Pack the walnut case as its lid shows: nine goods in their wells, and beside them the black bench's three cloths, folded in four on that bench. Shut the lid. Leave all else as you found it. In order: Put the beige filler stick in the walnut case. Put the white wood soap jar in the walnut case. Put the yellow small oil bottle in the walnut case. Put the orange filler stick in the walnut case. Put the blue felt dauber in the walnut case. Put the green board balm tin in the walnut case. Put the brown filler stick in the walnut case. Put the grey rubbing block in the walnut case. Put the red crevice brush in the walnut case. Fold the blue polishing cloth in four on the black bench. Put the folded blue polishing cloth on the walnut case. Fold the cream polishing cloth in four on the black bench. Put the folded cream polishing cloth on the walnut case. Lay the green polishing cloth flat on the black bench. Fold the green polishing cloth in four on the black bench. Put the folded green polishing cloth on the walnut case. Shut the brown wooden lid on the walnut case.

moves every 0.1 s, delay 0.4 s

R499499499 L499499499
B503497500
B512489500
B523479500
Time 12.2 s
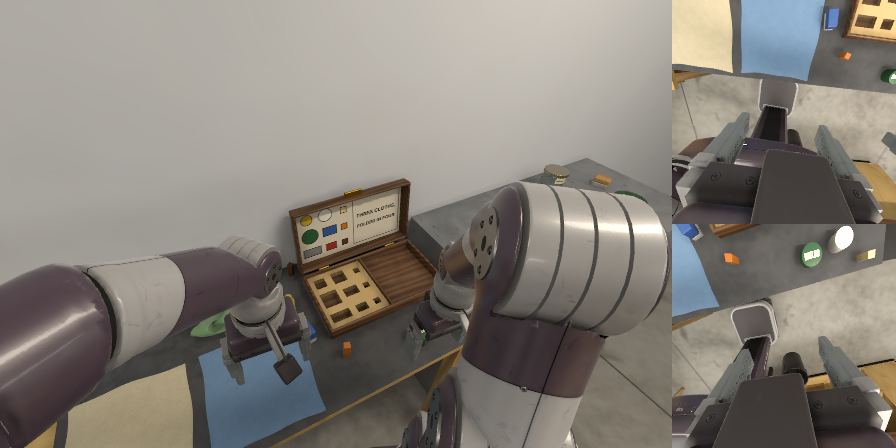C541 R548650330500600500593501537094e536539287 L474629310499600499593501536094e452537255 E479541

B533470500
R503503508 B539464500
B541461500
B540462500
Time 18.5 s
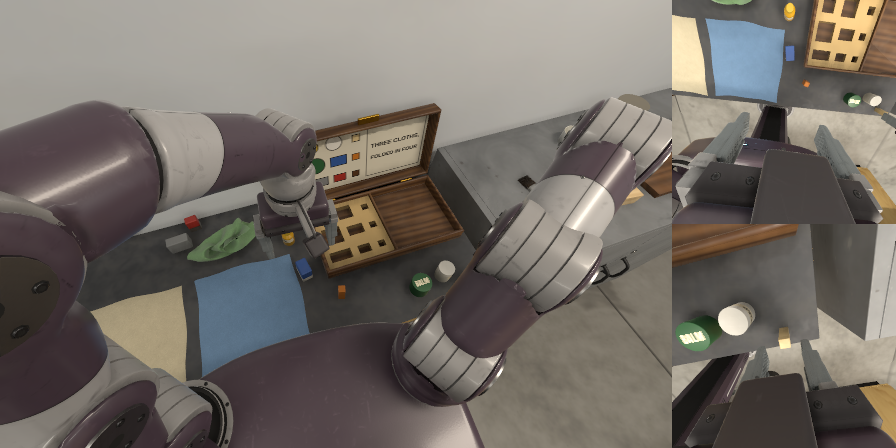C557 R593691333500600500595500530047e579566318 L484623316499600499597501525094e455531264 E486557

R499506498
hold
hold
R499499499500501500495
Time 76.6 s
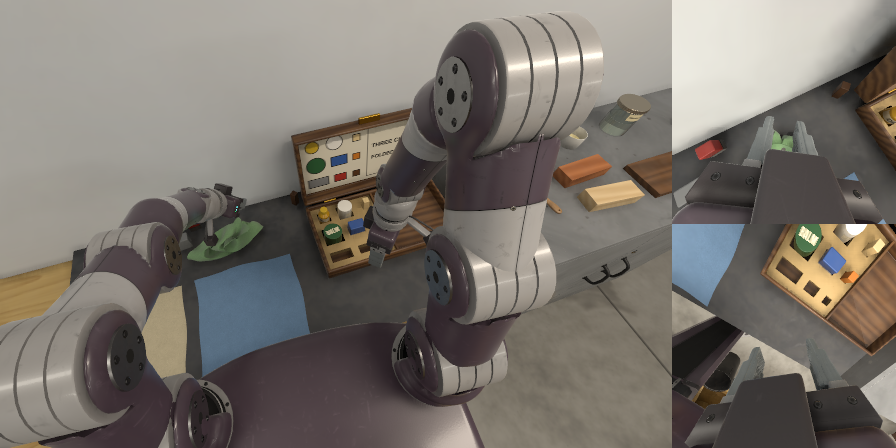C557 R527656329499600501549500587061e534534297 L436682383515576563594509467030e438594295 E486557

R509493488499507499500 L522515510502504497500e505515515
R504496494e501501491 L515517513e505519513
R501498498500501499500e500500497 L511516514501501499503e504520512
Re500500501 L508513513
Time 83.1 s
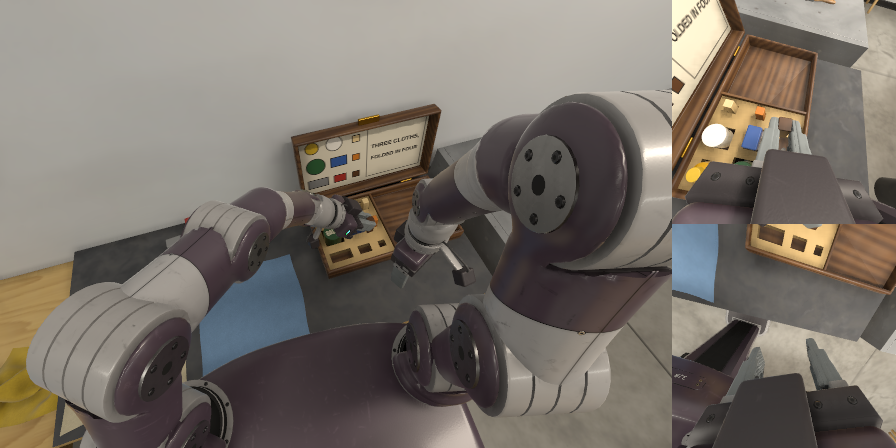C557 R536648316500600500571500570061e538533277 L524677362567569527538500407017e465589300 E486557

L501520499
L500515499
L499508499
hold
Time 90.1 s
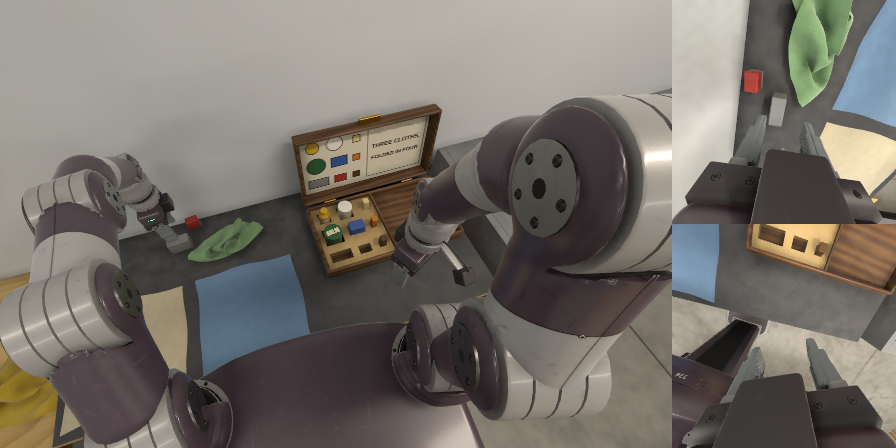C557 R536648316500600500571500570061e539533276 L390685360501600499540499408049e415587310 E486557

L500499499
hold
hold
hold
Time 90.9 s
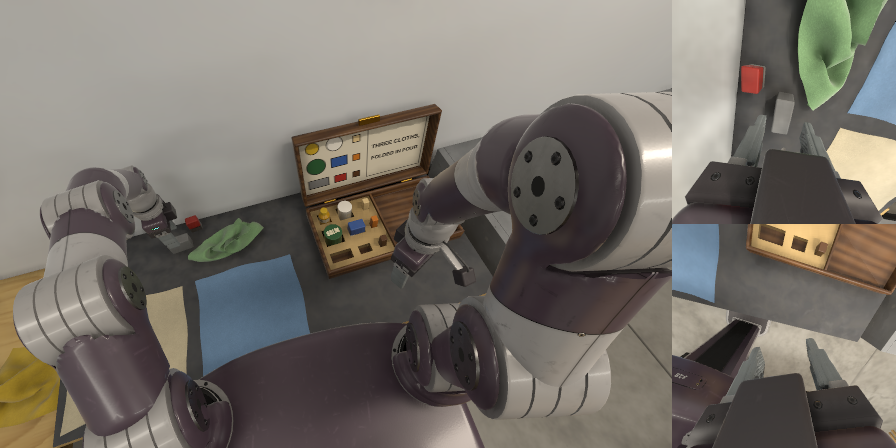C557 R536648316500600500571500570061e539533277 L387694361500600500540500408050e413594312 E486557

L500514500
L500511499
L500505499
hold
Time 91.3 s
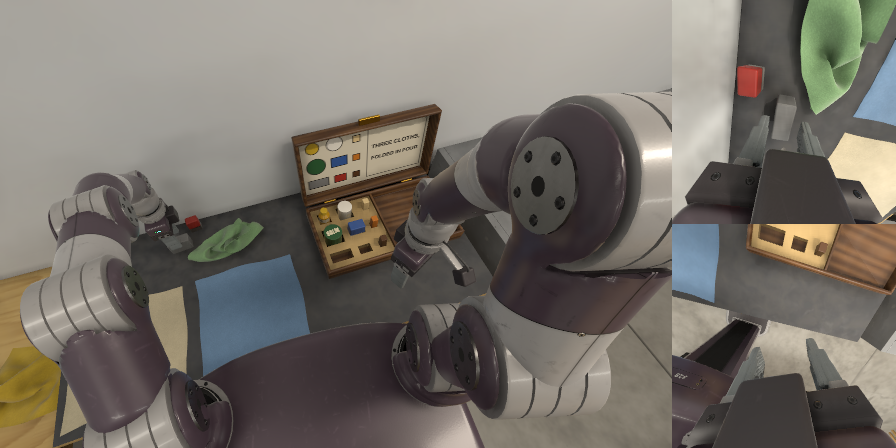C557 R536648316500600500571500570061e538533277 L386699361500600499540499408042e413598313 E486557

hold
L501499499501500500495
hold
L501499499500500500495
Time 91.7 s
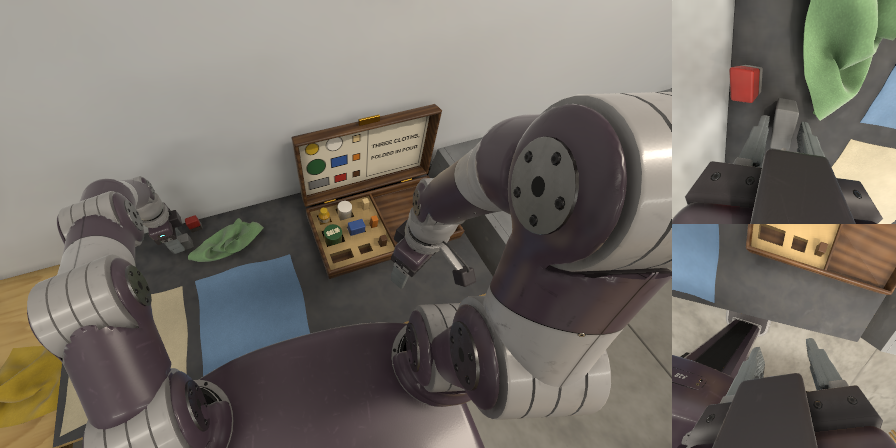C557 R536648316500600500571500570061e539533277 L386703361500600499540499408042e413602313 E486557

hold
L500499499500500500495
hold
L500499499500500500495
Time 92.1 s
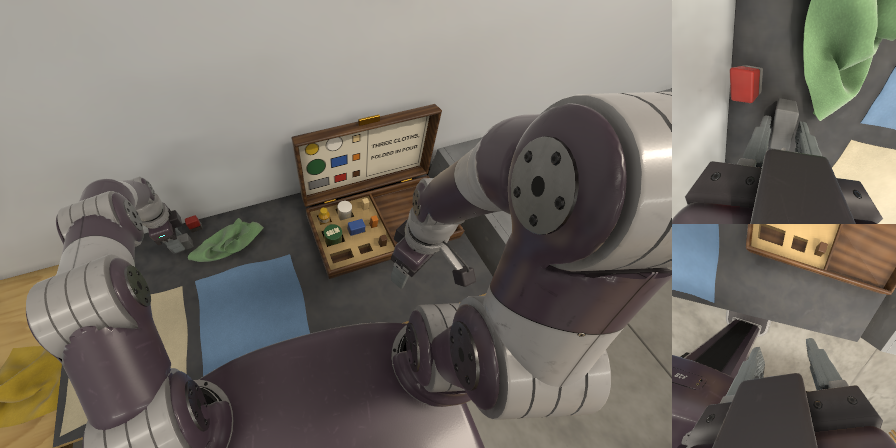C557 R536648316500600500571500570061e539533277 L386703361500600500540500408032e412602313 E486557

hold
L501499500500500500495
hold
hold
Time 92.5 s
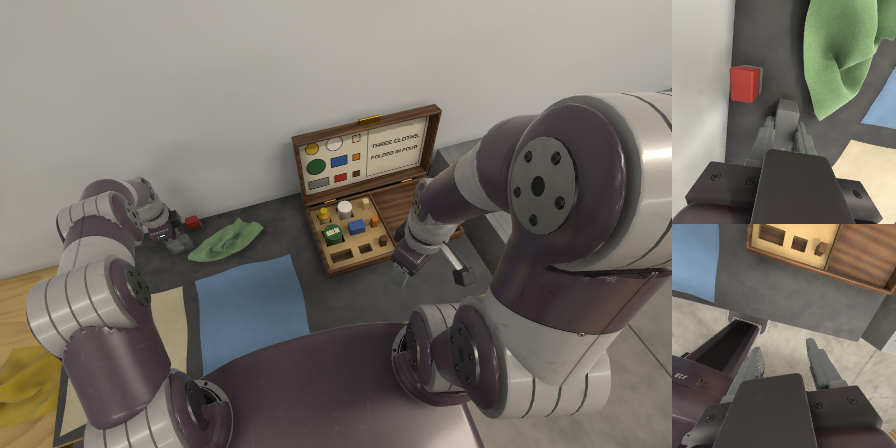C557 R536648316500600500571500570061e538533277 L386703361500600500540500408027e412602313 E486557

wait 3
L501499499
hold
hold
L501490499
L501480499
L501473499
L501471499
L505466499
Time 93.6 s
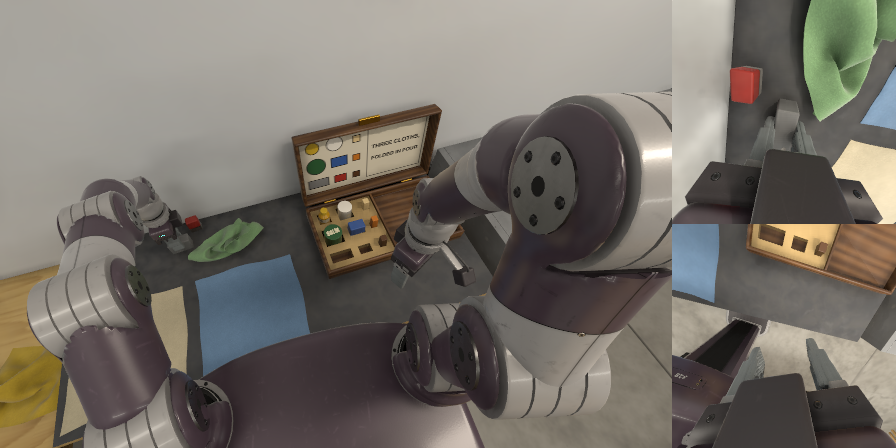C557 R536648316500600500571500570061e539533277 L387701361500600500540500408027e413601313 E486557

L512465498
L527473497
L541485496500501500500
L549493495
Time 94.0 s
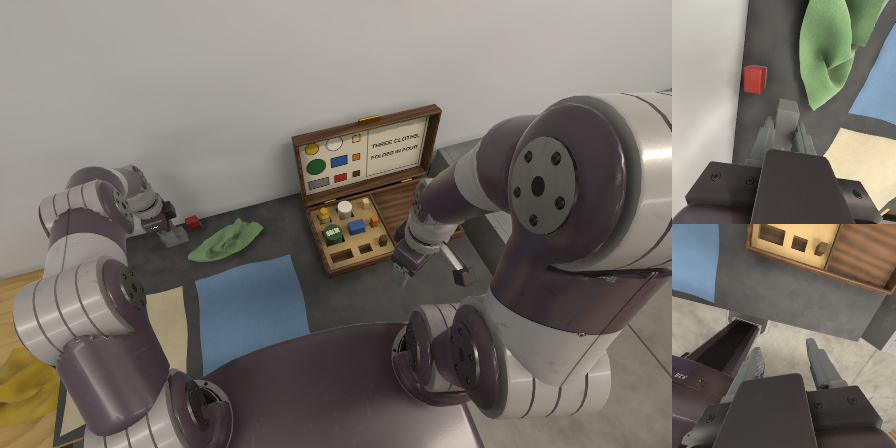C557 R536648316500600500571500570061e539533277 L387689361500600500540500408027e414591311 E486557

L552497495
L552499495499501499500
L551499494499502499500
L550499494
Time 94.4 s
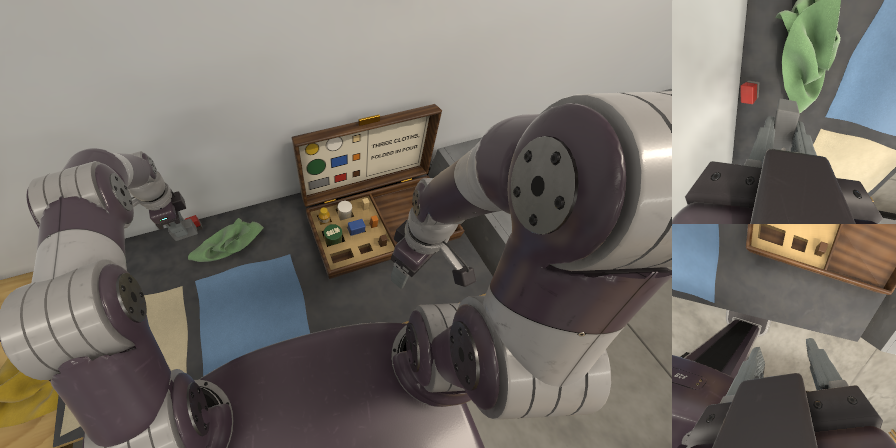C557 R536648316500600500571500570061e539533277 L400682360499600501539501408027e420582310 E486557

L551499495500501499500
L551500494500501499500
L551500495
L551499495500501499500
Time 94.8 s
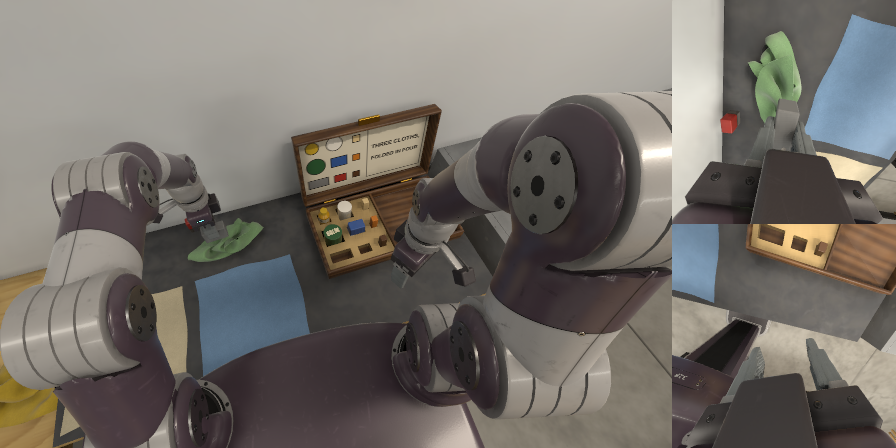C557 R536648316500600500571500570061e538533277 L424681358499600500538500407027e435576309 E486557

L551499495500502499500
L551499494
L551499494500501499500
L551499495500501499500
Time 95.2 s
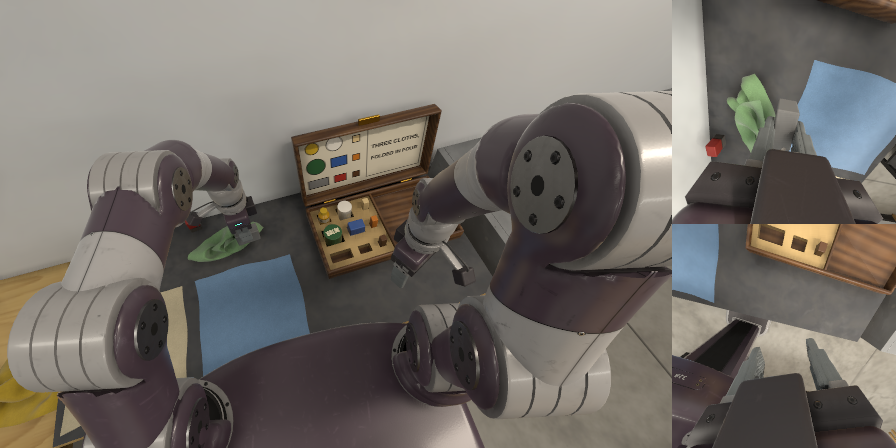C557 R536648316500600500571500570061e538533277 L443681356499600500537500407027e444574308 E486557

L551500495500501499500
L551500494500501499500
L551499494500502499500
L550499495
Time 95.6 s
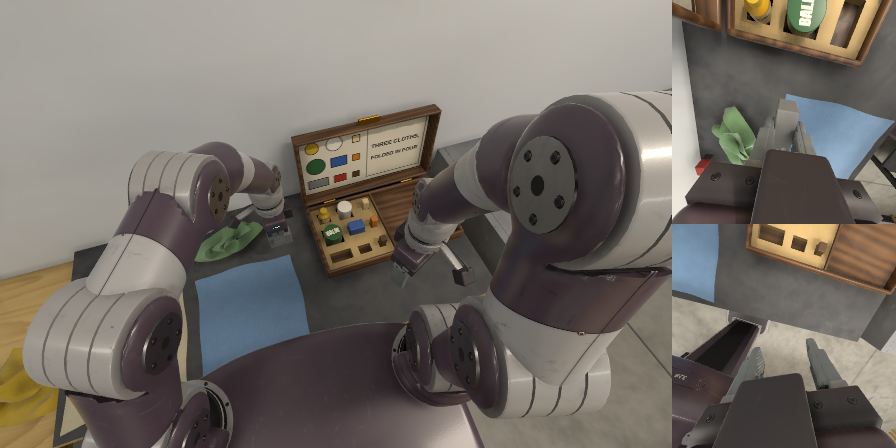C557 R536648316500600500571500570061e538533277 L464681354499600500535500406027e456573307 E486557

L549502495500501499500
L540510495
L530517496
L516521498
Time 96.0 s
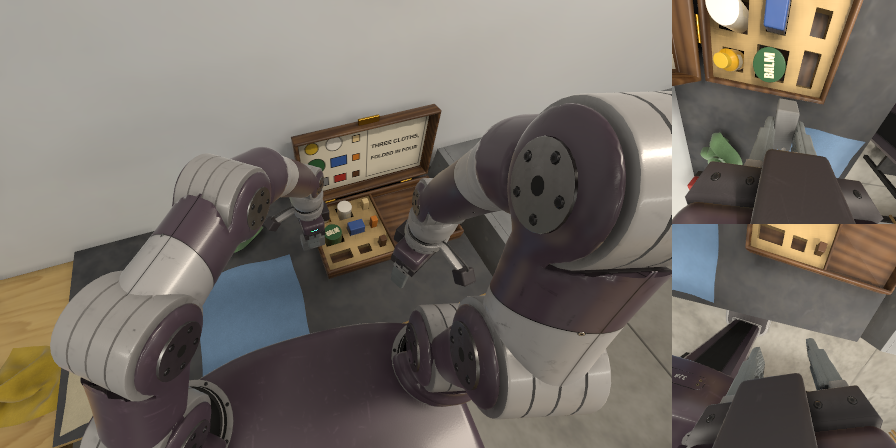C557 R536648316500600500571500570061e538533277 L486681353499600500533500406027e467575306 E486557

L505523499
L500521499
L499516499
L499509499
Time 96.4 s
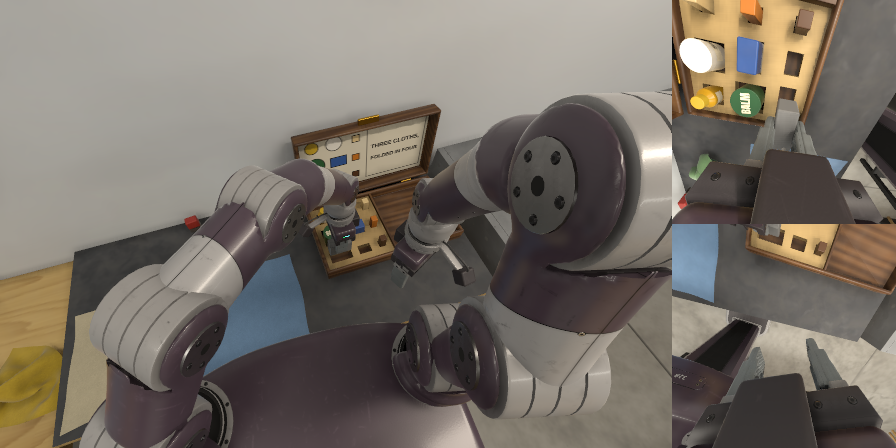C557 R536649316500600500571500570061e538533277 L502686351499600500533500406027e477581306 E486557

hold
hold
hold
hold
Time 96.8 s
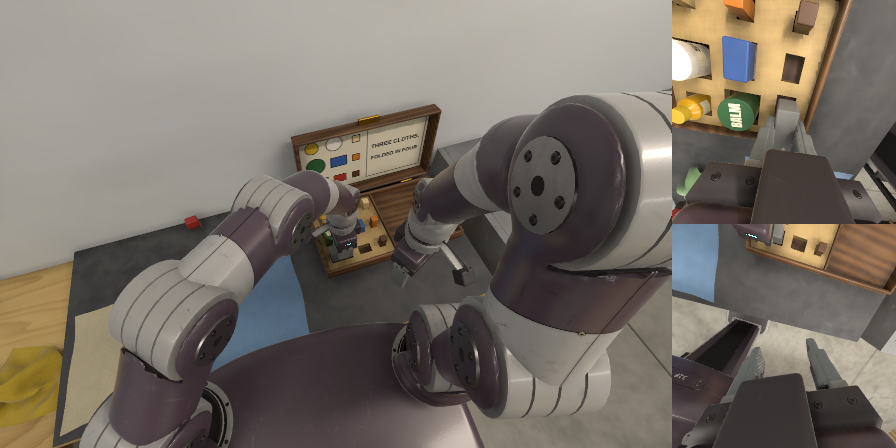C557 R536649316500600500571500570061e538533277 L502695351500600500533500406027e479587308 E486557

hold
L498499499
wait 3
L500500500500501500500
L500501500
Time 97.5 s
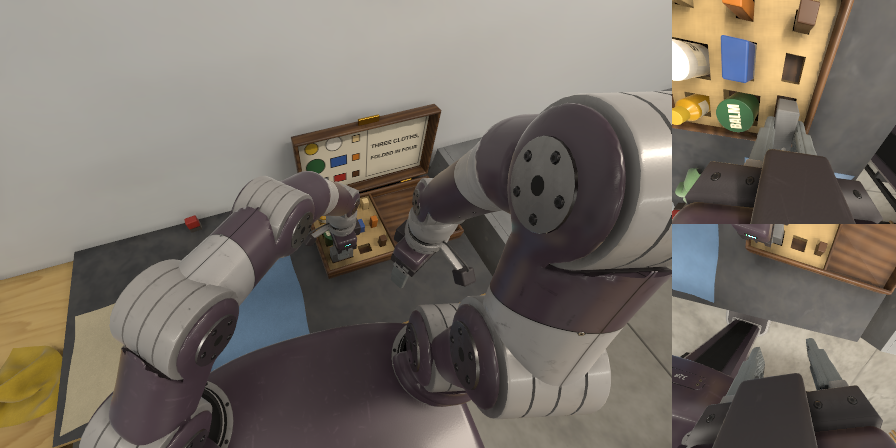C557 R536649316500600500571500570061e538533277 L502695351500600500533500406027e479588308 E486557

L500501500
L500501500
L499501499
L499501499
L499502499
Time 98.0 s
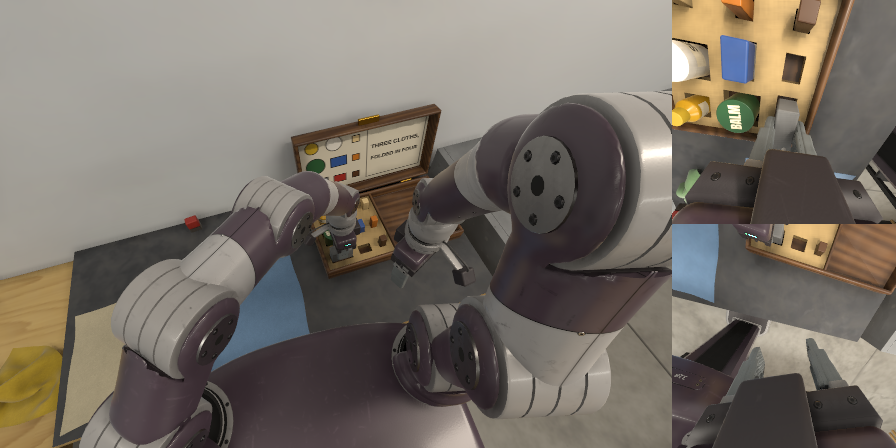C557 R536649316500600500571500570061e538533277 L502696351500600500532500405027e479588309 E486557

L499503499
L499504499
L499505499
L500505499
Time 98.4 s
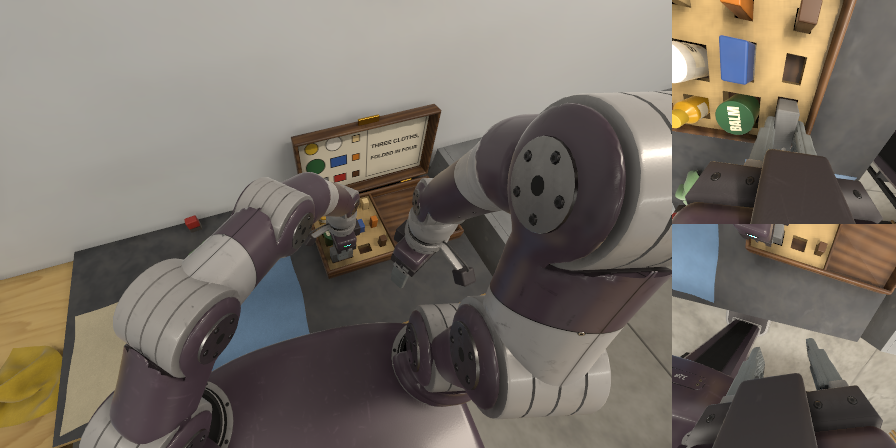C557 R536649316500600500571500570061e538533277 L502697352500600500532500405027e479589309 E486557

L500505499
L499504499
L499502499
hold
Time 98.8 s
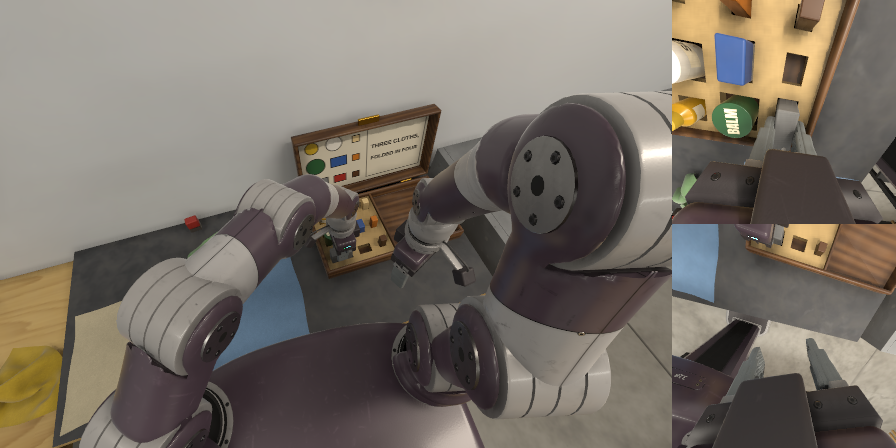C557 R536649316500600500571500570061e538533277 L502699352500600500532500405027e480591310 E486557

hold
L499500499500500500515
L499500499500500500509
hold
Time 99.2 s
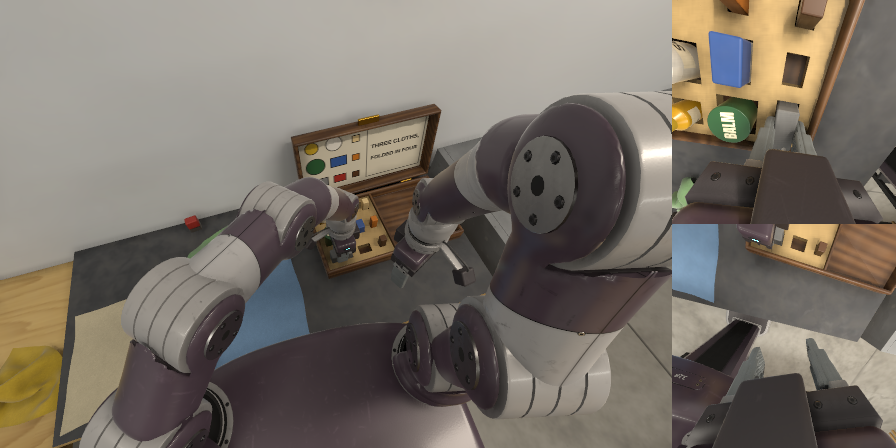C557 R536649316500600500571500570061e538533277 L502701352500600500532500405027e480592310 E486557

hold
hold
hold
L500489499
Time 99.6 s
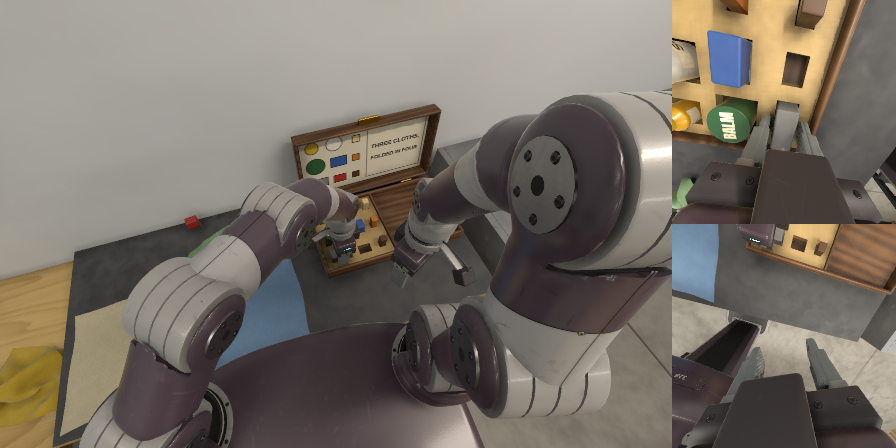C557 R536649316500600500571500570061e538533277 L502701352500600500532500405036e480593310 E486557

L499480499
L498473498501499499500
L495471498501497499505
L487470499501493500500
R501499499 L479471501502490499500
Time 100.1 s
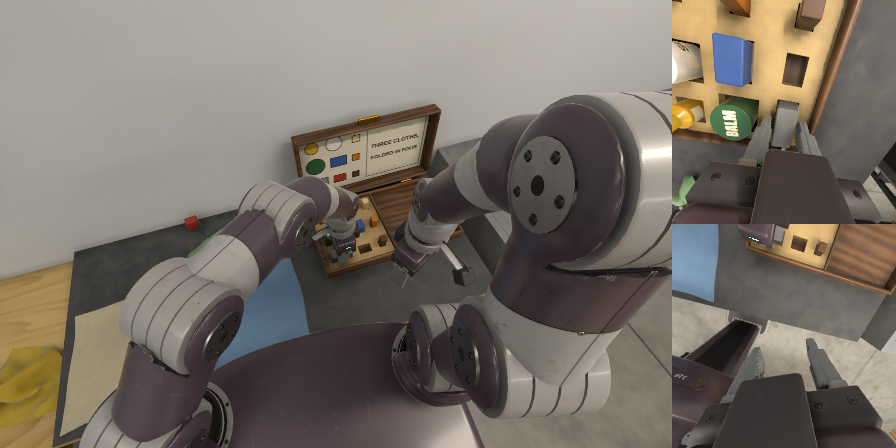C557 R536649316500600500571500570061e538533277 L502698352500600500532500405036e480591309 E486557

R507499503500501500500 L474479502503488499500
R515499507500503500500 L471488503503485499500
R522499510500504500500 L468494505503483499500
R526499513500504499500 L465497506503483498504
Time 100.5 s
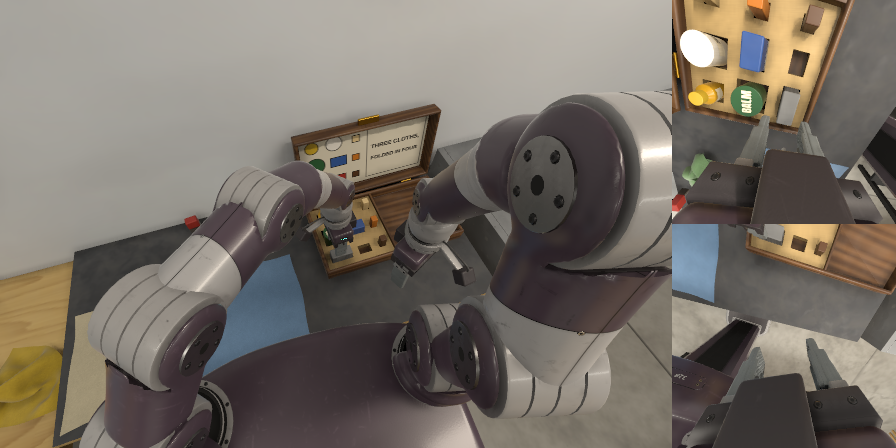C557 R536649316500600500571500570061e538533277 L498686352501600502539502408041e477581307 E486557

R529499514500504499500 L462497507504484498500
R529499514501504499500 L461498506504484499500
R529499513501504498500 L462497506504484499500
R529499513500504498500 L462497505504483499500
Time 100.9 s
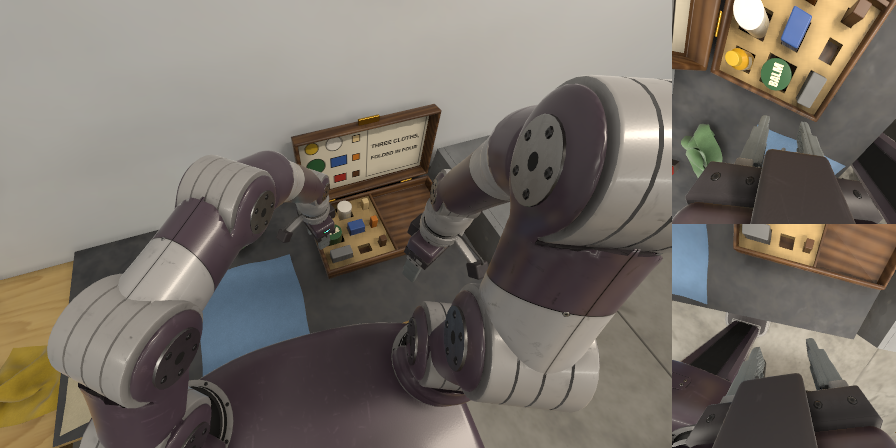C557 R544649320499600499574501567061e539533280 L486681354502600508559505419041e469574305 E486557

R529498513500504499500 L462497505504483499500
R529498514500504499500 L461497506504484499500
R529499514500504499500 L461497506504484499500
R529499513501505499500 L462497506504484499500
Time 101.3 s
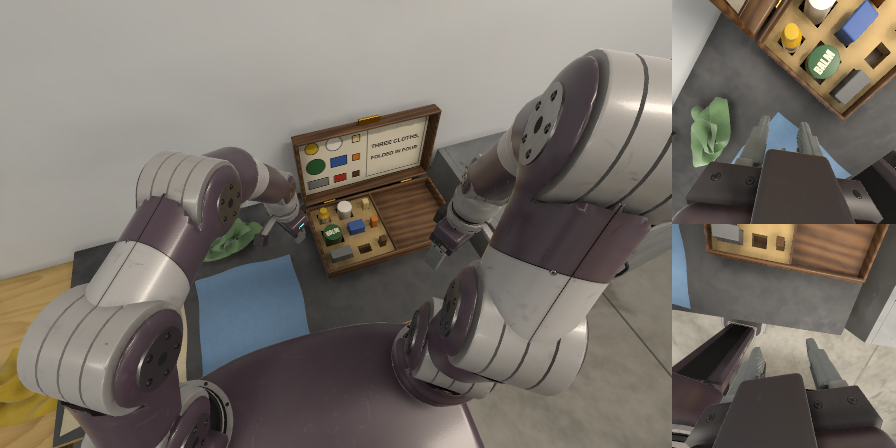C557 R556649326499600500578501562061e543534286 L470680356502599514577507436044e460571304 E486557

R529499513501505499500 L461497506504483499500
R529498513500504498500 L462497505504483499504
R529498514500504498500 L461497505504483499500
R527499513500504499500 L462497506504484499500
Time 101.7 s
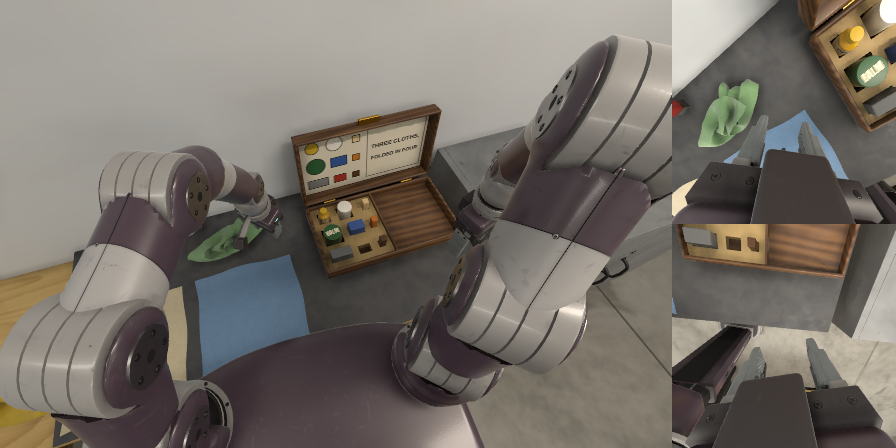C557 R569649333499600499582501557061e549536293 L453679359500598520590508458045e451569303 E486557

R523499511501503499500 L461497506504484499500
R518499508501503499500 L461497505504484499500
R510498504 L461496505504483498500
L461496505505483498503
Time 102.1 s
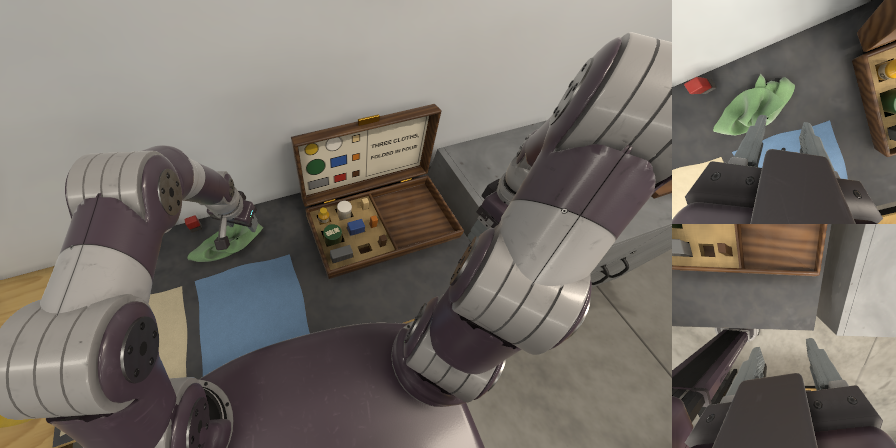C557 R583649340499600499586501551061e557539300 L435679362496597526599508485049e441569303 E486557

L461497505505484499500
L463499505504484499500
L466501506504484499500
L469503506504485499500
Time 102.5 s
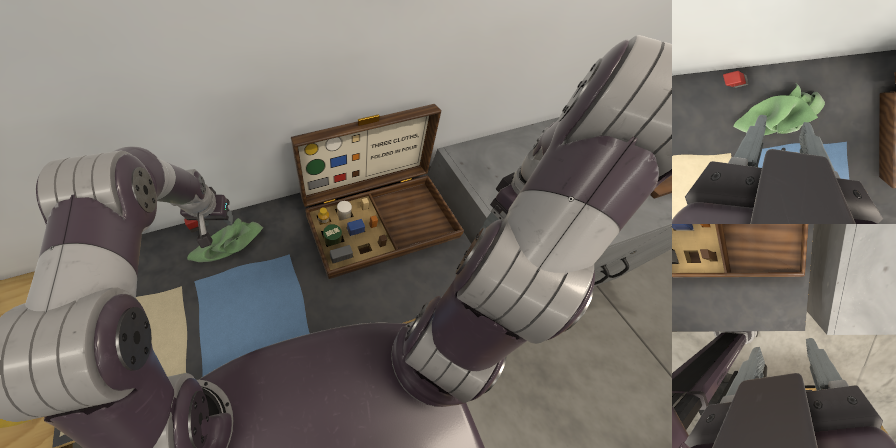C557 R588649342499600500587501549061e559541302 L420677365493595530600505507049e435570303 E486557

L473508507503489499500
L477515508502493500505
L482521510501495500500
L486524510501497500497
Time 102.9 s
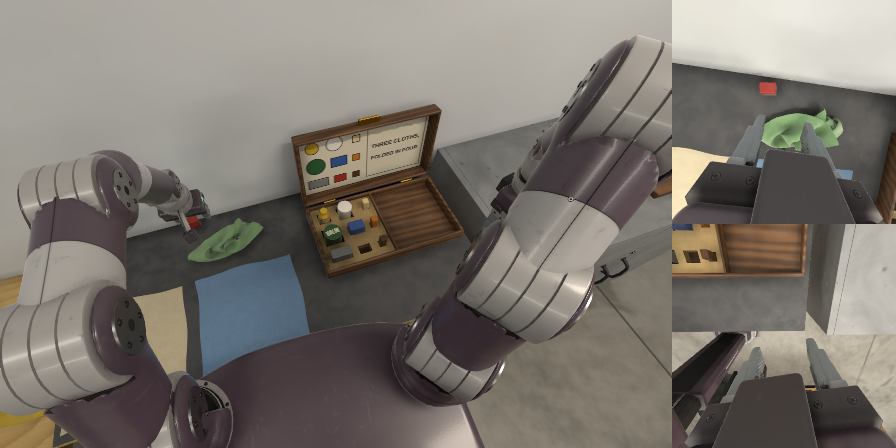C557 R588648342500600500587500549061e559541302 L405678368487594533595502531052e429572304 E486557

L491522508501498501500
L495516506501499501500
L498508503
hold
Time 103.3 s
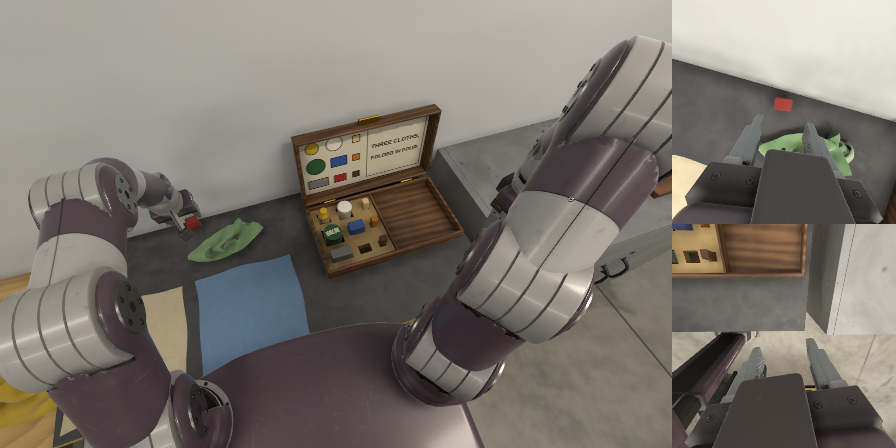C557 R588648342500600500587500549061e559541302 L396685372485593533591500541057e423580307 E486557

hold
hold
hold
hold
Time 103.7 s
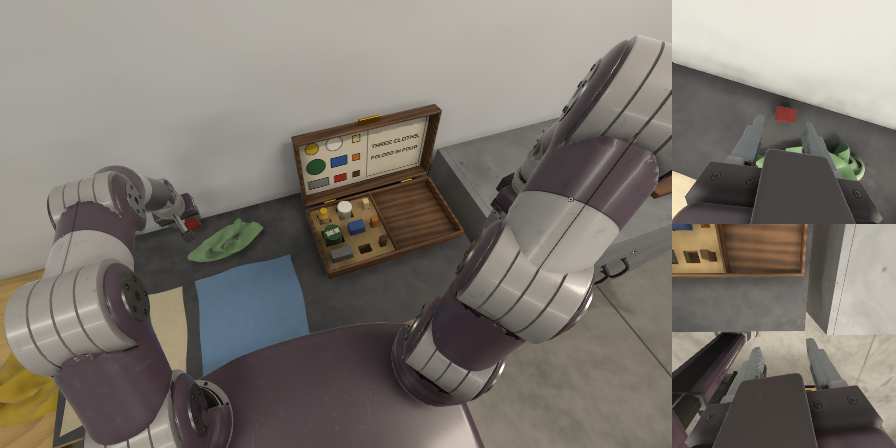C557 R588648342500600500587500549061e559541301 L394691374484593534590500543054e422587310 E486557

L500500499
hold
R499499498
L500499499
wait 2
L499506502500500500497
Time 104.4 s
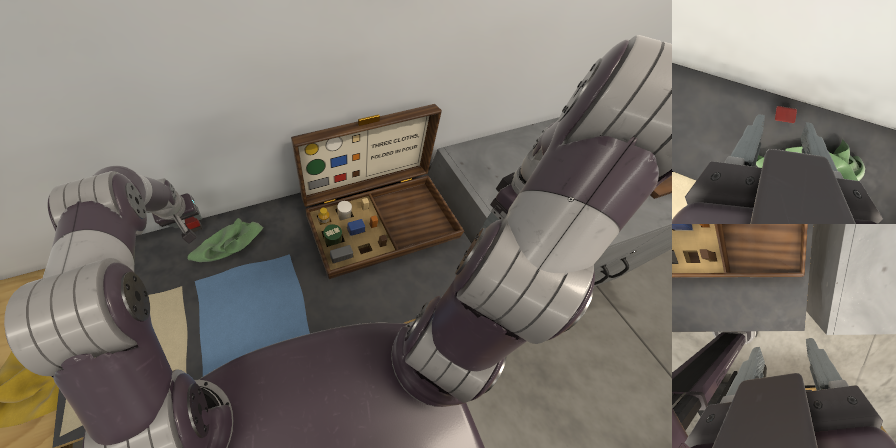C557 R588648342500600500587500549061e559541301 L394691374484593534590500543054e422587310 E486557

L499513504500499500505
L498517506
L498517507
L498516505
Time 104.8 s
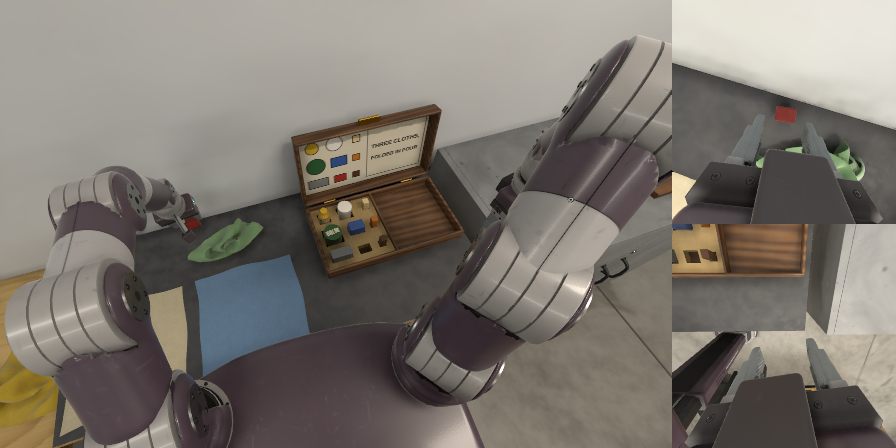C557 R588648342500600500587500549061e559541302 L394693375484593534590500543053e421589311 E486557

L498512504
L498506502
L499501500501500500503
hold
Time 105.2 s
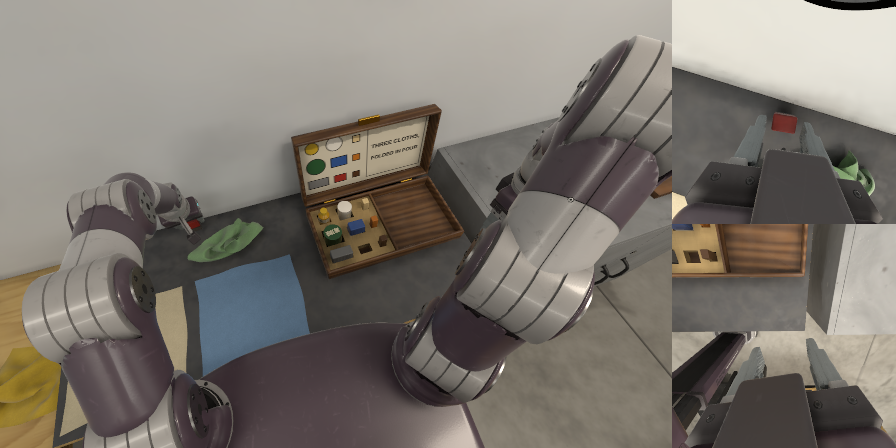C557 R588648342500600500587500549061e559541301 L393700377484593533590500543049e421595313 E486557

L500499498500500500495
hold
L500499499500500500495
L500499499500500500495
